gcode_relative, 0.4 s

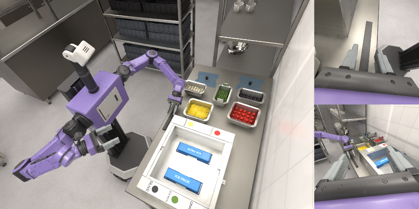R 364 -213 380, 50 85 -16, 86 -48 19, 94. L 439 209 40, -1 -81 -59, -100 1 0, 42. Base. Camera 832 -439 1072, -39 51 -77, 88 45 -15

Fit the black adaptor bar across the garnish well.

T2 G91 G1 X0.1 Y0.0 Z-13.2
